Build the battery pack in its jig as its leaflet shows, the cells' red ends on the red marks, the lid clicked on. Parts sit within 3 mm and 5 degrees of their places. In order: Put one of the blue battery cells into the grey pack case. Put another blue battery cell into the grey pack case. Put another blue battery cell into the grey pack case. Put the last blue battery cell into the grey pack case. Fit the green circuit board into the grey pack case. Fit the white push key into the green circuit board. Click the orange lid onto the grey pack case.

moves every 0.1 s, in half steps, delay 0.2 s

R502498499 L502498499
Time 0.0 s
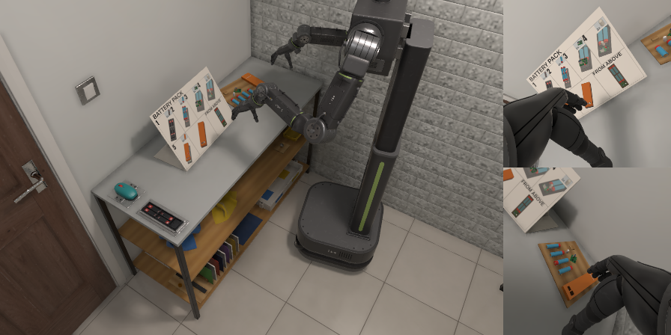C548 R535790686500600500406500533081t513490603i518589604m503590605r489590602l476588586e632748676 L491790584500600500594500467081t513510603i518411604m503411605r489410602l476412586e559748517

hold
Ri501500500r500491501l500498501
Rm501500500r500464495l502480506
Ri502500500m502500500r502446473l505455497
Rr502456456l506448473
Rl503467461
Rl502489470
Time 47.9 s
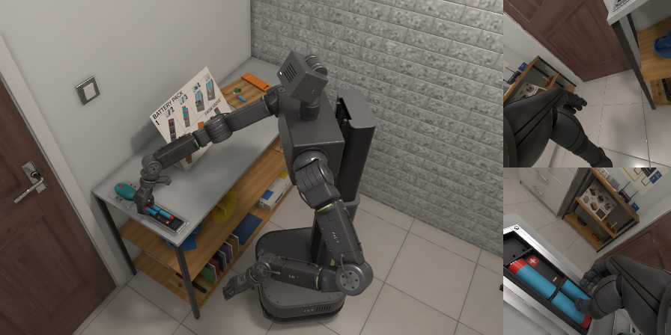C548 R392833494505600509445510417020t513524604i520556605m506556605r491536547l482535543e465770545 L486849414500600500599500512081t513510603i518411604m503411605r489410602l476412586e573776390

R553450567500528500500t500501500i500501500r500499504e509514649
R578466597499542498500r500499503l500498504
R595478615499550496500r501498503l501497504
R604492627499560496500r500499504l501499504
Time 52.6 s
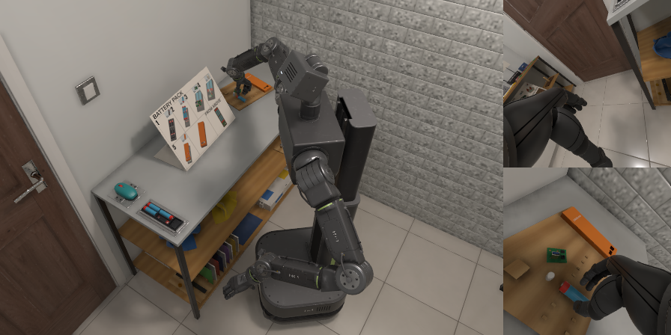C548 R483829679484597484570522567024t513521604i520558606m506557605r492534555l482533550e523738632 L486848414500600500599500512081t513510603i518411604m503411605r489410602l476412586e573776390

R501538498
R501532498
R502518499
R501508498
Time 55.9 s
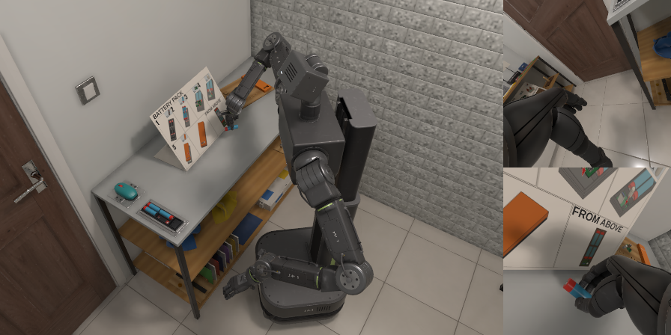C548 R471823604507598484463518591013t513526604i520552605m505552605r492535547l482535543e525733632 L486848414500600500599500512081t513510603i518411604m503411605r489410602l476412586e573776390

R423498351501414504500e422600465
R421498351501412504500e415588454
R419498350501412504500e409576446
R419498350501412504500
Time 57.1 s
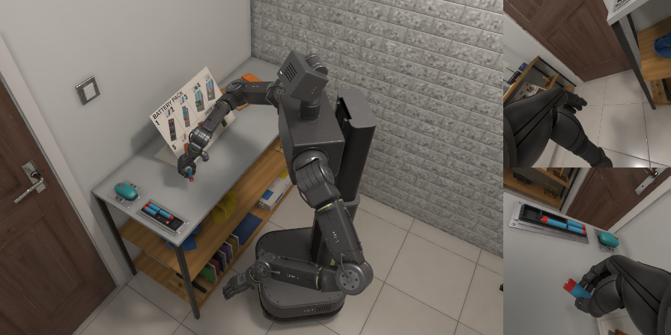C548 R429823529512599505406513469013t513526604i520552605m505552605r492535547l482535543e483771604 L486849414500600500599500512081t513510603i518411604m503411605r489410602l476412586e573776390

R428498354495436503500
R434502360495442503500
R441506371497450503500
R453514393497460505500
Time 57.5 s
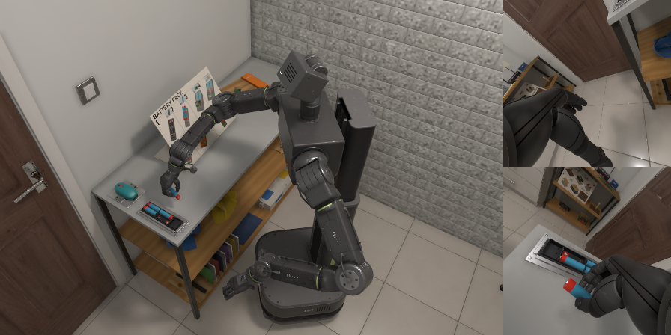C548 R416823504509599508425512434013t513526604i520552605m505552605r492535547l482535543e470772583 L486849414500600500599500512081t513510603i518411604m503411605r489410602l476412586e573776390

R465522416497470503500
R480530447497482503500
R489530476499490502500
R497522495
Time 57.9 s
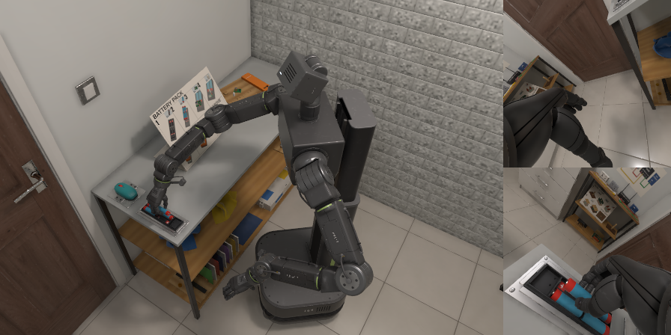C548 R408826486506599508443511418013t513526604i520552605m505552605r492535547l482535543e465771561 L486849414500600500599500512081t513510603i518411604m503411605r489410602l476412586e573776390

hold
hold
hold
hold
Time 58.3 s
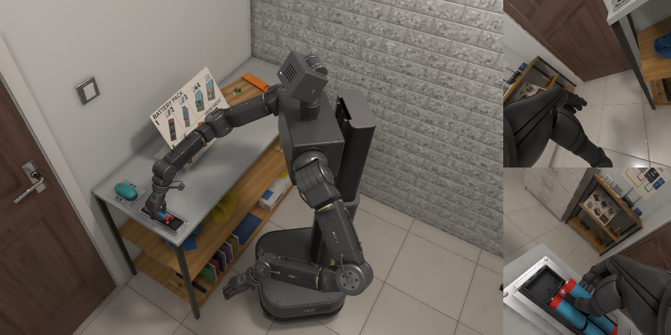C548 R407830484505600508445510417013t513526604i520552605m505552605r492535547l482535543e465772556 L486849414500600500599500512081t513510603i518411604m503411605r489410602l476412586e573776390

hold
hold
R501498504
R502498506
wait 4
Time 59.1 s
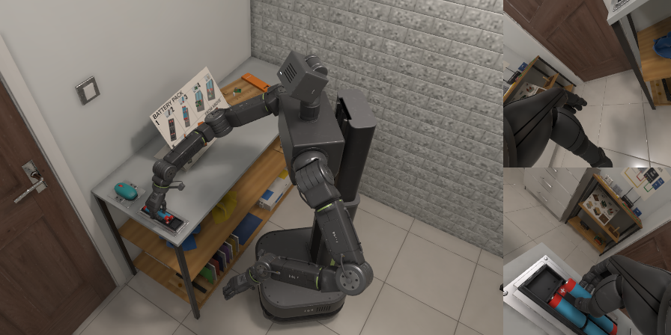C548 R407830485505600508445510417013t513526604i520552605m505552605r492535547l482535543e465772556 L486849414500600500599500512081t513510603i518411604m503411605r489410602l476412586e573776390

R502502501498502501500
R504508501498504499500
R504512501
R502510501500504500500
R502510501500502500500
R502510501
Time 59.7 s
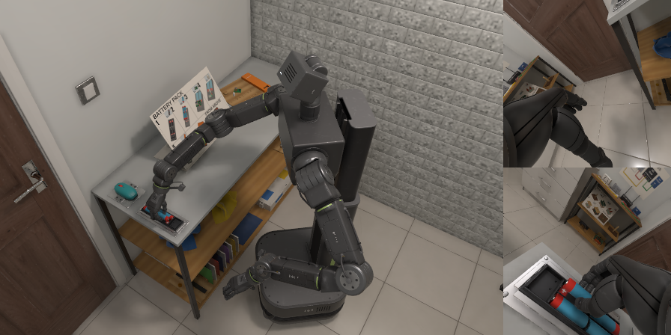C548 R407831484506600507444509418013t513526604i520552605m505552605r492535547l482535543e465773556 L486849414500600500599500512081t513510603i518411604m503411605r489410602l476412586e573776390

R502508501
hold
hold
hold
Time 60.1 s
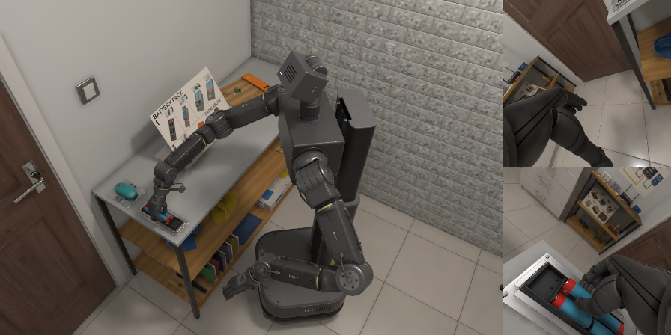C548 R407833484506600507443509418013t513526604i520552605m505552605r492535547l482535543e466774555 L486849414500600500599500512081t513510603i518411604m503411605r489410602l476412586e573776390

Rt501507498i499496499m500497499
Rt500501500i500499500m500499500
Rt500499500i500501500m500501500
hold
hold
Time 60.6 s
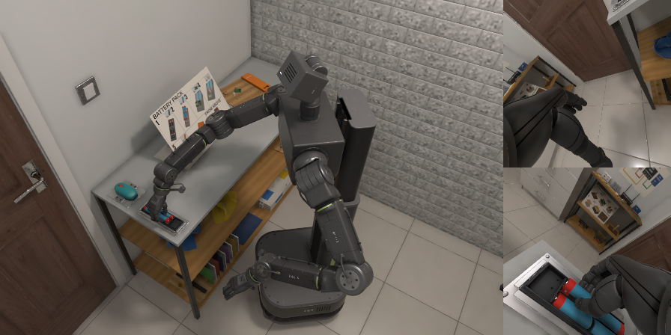C548 R407833484506600507443509418015t513525605i520552606m505552606r492535547l482535543e466774555 L486849414500600500599500512081t513510603i518411604m503411605r489410602l476412586e573776390

R503500503498500501500
hold
R503496503
R503476503500502500500
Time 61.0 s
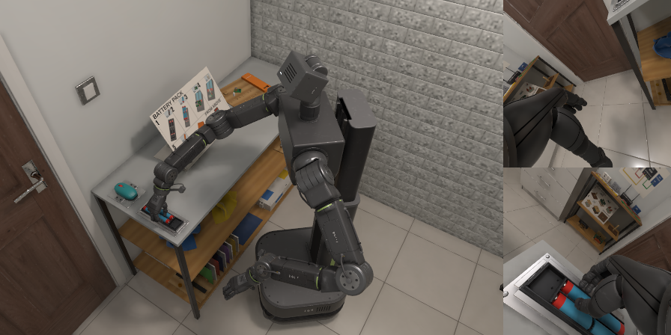C548 R407833484506600507443509418015t513525604i520553606m505553605r492535547l482535543e466774555 L486849414500600500599500512081t513510603i518411604m503411605r489410602l476412586e573776390

R507456512500504500500e488478526
R526444545501510502500t500501500i500501500r500500501l500500501e495480574
R549448584501518502500r500498503l500499503e507486620
R571466620499526502500r500499505l501498503
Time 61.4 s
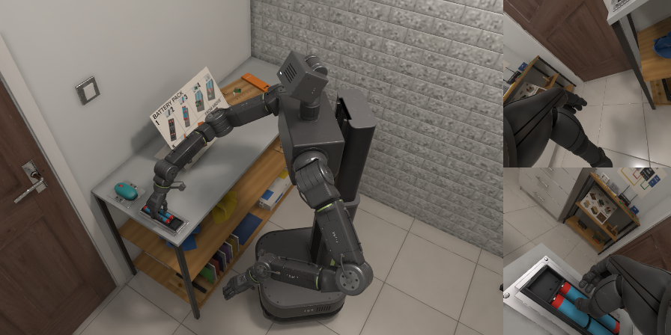C548 R408829485506600507442509419015t513525604i520553606m505553605r492535547l482535543e465773557 L486849414500600500599500512081t513510603i518411604m503411605r489410602l476412586e573776390

R585482639498532501500r500499503l500499504
R591492646498536501500r500500502
R592498645500538500500t500499500r500500502l500500503
R594500645501540502500
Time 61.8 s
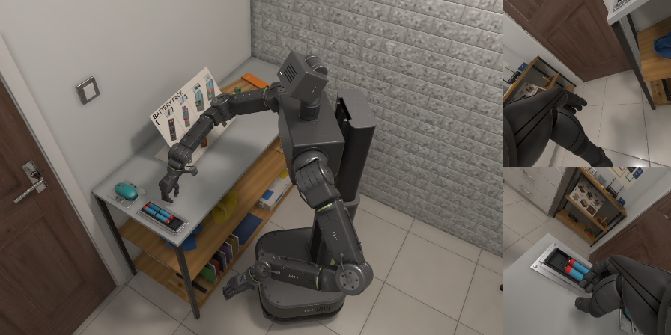C548 R419824504504600505430507429015t513526604i520554606m505553605r492534552l482533547e469772580 L486849414500600500599500512081t513510603i518411604m503411605r489410602l476412586e573776390

R592500645501542502500r500500502
R593500647501544502500r500500502l500500501
R593500647501546502500
R593500647501546502500
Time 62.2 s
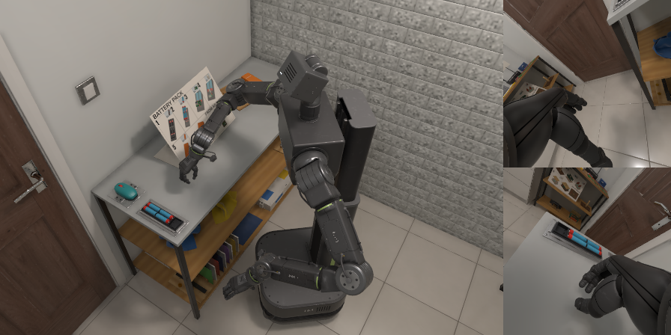C548 R435823528503600504415505447016t513525604i520554606m505553605r492534554l482533549e484771604 L486849414500600500599500512081t513510603i518411604m503411605r489410602l476412586e573776390

R591500646501548504500
R587500647501548504500
R585500649501550504500
R582500652503550503500
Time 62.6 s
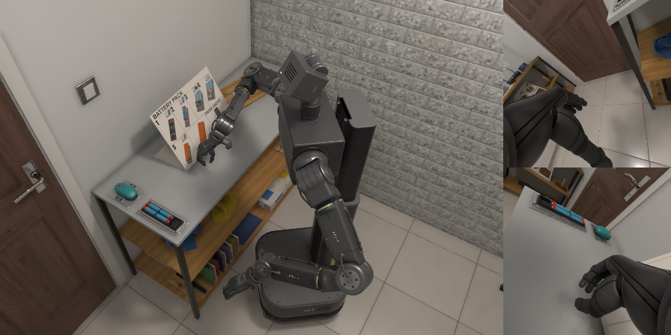C548 R450823553502600502404502472016t513525604i520554606m505553605r492534555l482533550e503762622 L486849414500600500599500512081t513510603i518411604m503411605r489410602l476412586e573776390

R580500653503552503500
R574500652503552503500
R570500655503552503500e570390506
R565500659503552503500e568404498
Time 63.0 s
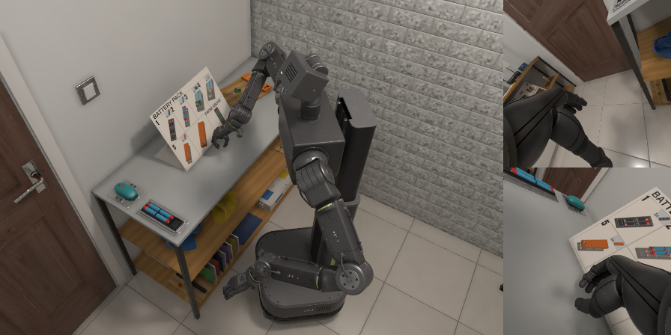C548 R464823578500600503400500502016t513525604i520554606m505553605r492534555l482533550e520743632 L486849414500600500599500512081t513510603i518411604m503411605r489410602l476412586e573776390

R559498660503552503500
R553500662505552503500
R548500663504550501500
R538498666504548501500
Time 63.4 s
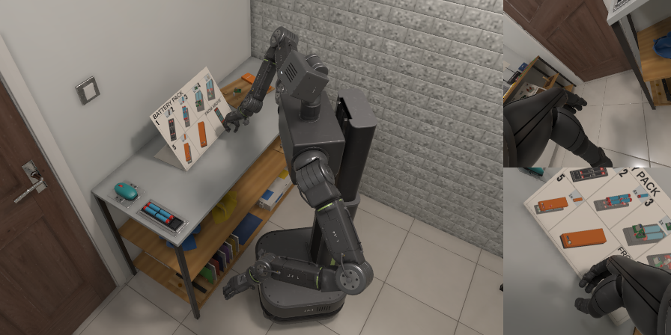C548 R475823605498600504405497532016t513525604i520554606m505553605r492534555l482533550e532726632 L486849414500600500599500512081t513510603i518411604m503411605r489410602l476412586e573776390

R530498666504548501500
R520498667505548503500
R513498666507546502500
R504498669507544502500
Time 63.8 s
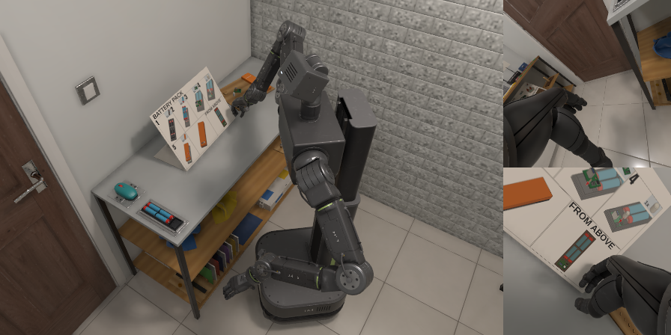C548 R481824633499600506418496557016t513525604i520554606m505553605r492534555l482533550e539718630 L486848414500600500599500512081t513510603i518411604m503411605r489410602l476412586e573776390

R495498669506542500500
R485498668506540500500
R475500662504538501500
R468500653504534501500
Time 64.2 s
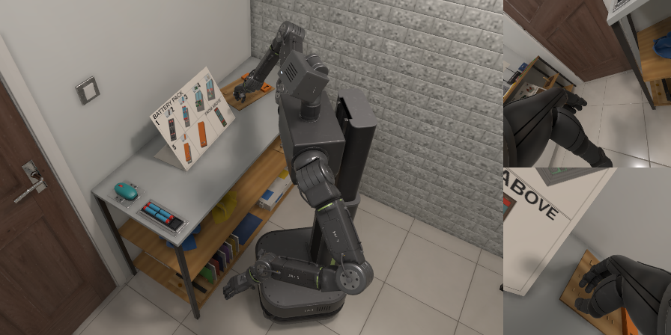C548 R482824662500600509436493576016t513525604i520554606m505553605r492534555l482533550e538718630 L486848414500600500599500512081t513510603i518411604m503411605r489410602l476412586e573776390

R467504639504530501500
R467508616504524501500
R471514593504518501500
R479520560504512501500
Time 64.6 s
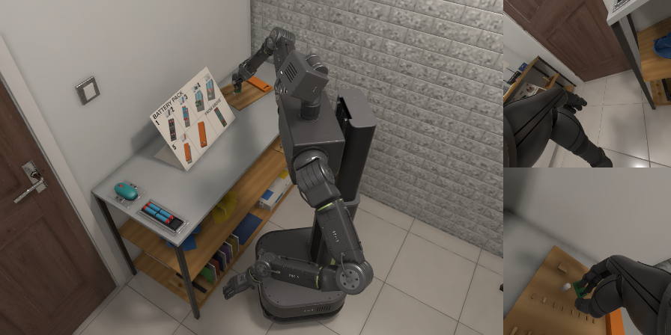C548 R478824688502599510452492587016t513525604i520554606m505553605r492534555l482533550e529725632 L486848414500600500599500512081t513510603i518411604m503411605r489410602l476412586e573776390

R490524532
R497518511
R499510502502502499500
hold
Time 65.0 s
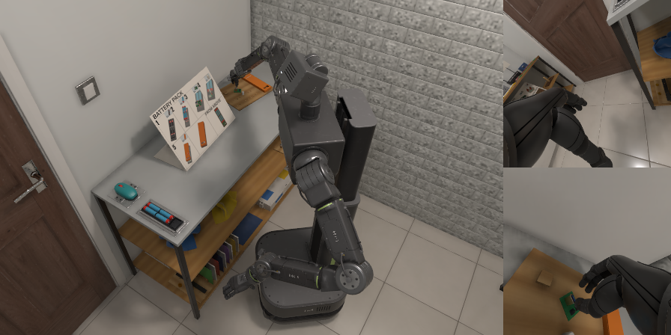C548 R475827698502599511458491590016t513525604i520554606m505553605r492534555l482533550e524736632 L486848414500600500599500512081t513510603i518411604m503411605r489410602l476412586e573776390

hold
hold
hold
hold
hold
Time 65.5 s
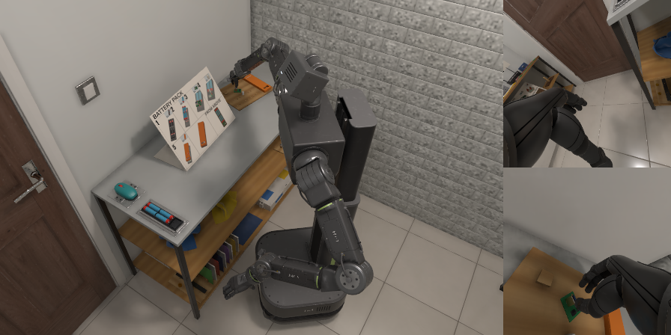C548 R474828698503599512459490591016t513525604i520554606m505553605r492534555l482533550e523738632 L486848414500600500599500512081t513510603i518411604m503411605r489410602l476412586e573776390

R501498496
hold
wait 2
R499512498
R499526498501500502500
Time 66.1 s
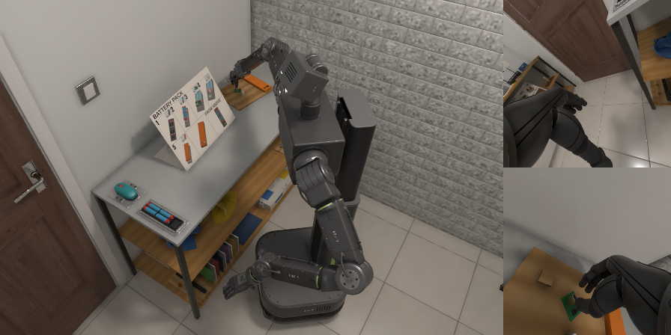C548 R474828698503599512459490591016t513525604i520554606m505553605r492534555l482533550e523738632 L486848414500600500599500512081t513510603i518411604m503411605r489410602l476412586e573776390

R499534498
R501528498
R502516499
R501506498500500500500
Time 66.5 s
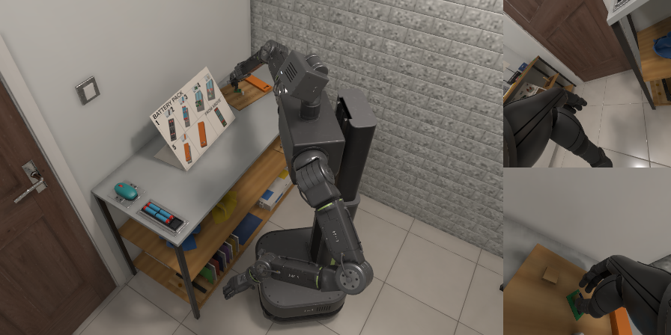C548 R474832698502599512459490590016t513525604i520554606m505553605r492534555l482533550e522741632 L486848414500600500599500512081t513510603i518411604m503411605r489410602l476412586e573776390

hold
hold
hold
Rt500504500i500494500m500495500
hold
